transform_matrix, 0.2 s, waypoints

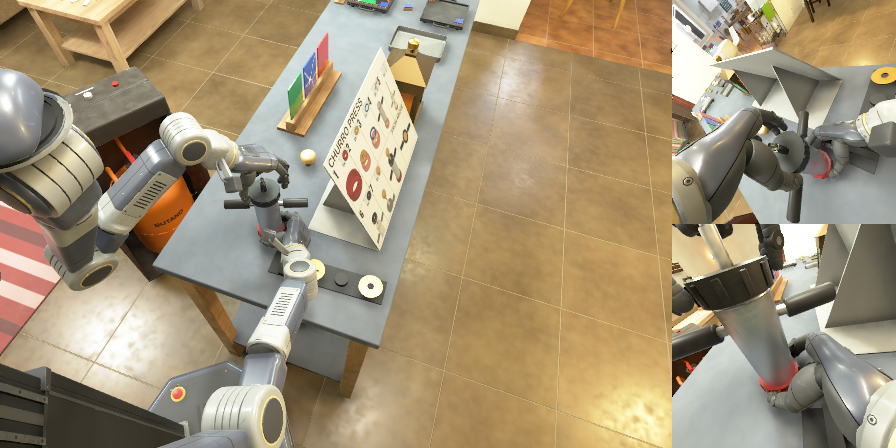R 351 340 19, -49 61 -63, 76 64 3, 59, tips 16 12 124, 24 87 128, 7 85 125, -10 43 56, -22 42 51. L 350 347 171, 1 -1 -100, -96 -29 0, 73, tips 15 -3 124, 24 -91 125, 6 -91 125, -10 -40 66, -21 -39 59. Base. Camera 309 -202 874, 19 50 -84, 95 -31 3
right matrix: -0.425 0.764 -0.486 0.351 0.462 0.645 0.609 0.340 0.778 0.034 -0.627 0.019; gripper: 0.059; thumb: 0.016 0.012 0.124; index: 0.024 0.087 0.128; middle: 0.007 0.085 0.125; ring: -0.010 0.043 0.056; little: -0.022 0.042 0.051
left matrix: 0.294 -0.956 0.007 0.350 -0.956 -0.294 -0.007 0.347 0.009 -0.005 -1.000 0.171; gripper: 0.073; thumb: 0.015 -0.003 0.124; index: 0.024 -0.091 0.125; middle: 0.006 -0.091 0.125; ring: -0.010 -0.040 0.066; little: -0.021 -0.039 0.059
base: 0.000 0.000 0.000

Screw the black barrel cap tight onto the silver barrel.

right matrix: -0.426 0.764 -0.485 0.351 0.462 0.644 0.610 0.340 0.778 0.036 -0.627 0.019; gripper: 0.045; thumb: 0.016 0.049 0.115; index: 0.023 0.078 0.128; middle: 0.006 0.058 0.118; ring: -0.011 0.042 0.056; little: -0.021 0.041 0.052
left matrix: 0.687 -0.727 0.000 0.348 -0.727 -0.687 0.004 0.349 -0.003 -0.002 -1.000 0.171; gripper: 0.074; ring: -0.010 -0.041 0.065
